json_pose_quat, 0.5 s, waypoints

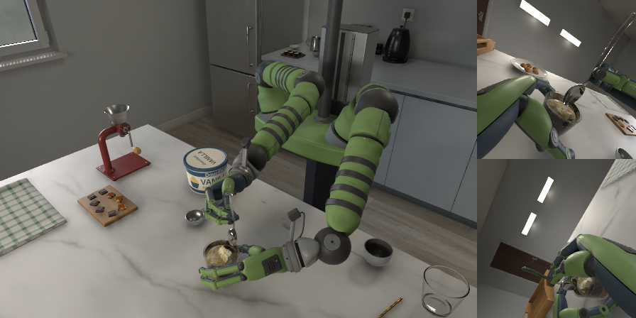R 833 298 163, 54 84 1, 83 -54 -11, 0, tips 14 36 146, 23 45 143, 6 47 144. L 863 291 42, 15 -87 -46, -98 -10 -15, 99, tips 15 16 143, 23 -98 144, 6 -98 144. Camera 1239 728 661, -61 -60 -52, -69 72 -3
{"right": {"position": [0.833, 0.298, 0.163], "rotation": [0.375, -0.636, -0.300, -0.605], "gripper": 0.000, "thumb": [0.014, 0.036, 0.146], "index": [0.023, 0.045, 0.143], "middle": [0.006, 0.047, 0.144]}, "left": {"position": [0.863, 0.291, 0.042], "rotation": [0.300, 0.607, -0.601, 0.424], "gripper": 0.099, "thumb": [0.015, 0.016, 0.143], "index": [0.023, -0.098, 0.144], "middle": [0.006, -0.098, 0.144]}}

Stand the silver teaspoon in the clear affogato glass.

{"right": {"thumb": [0.016, 0.049, 0.144], "index": [0.021, 0.038, 0.140], "middle": [0.006, 0.043, 0.142]}, "left": {"position": [0.853, 0.374, 0.129], "rotation": [0.380, 0.594, -0.522, 0.480], "index": [0.023, -0.097, 0.144]}}
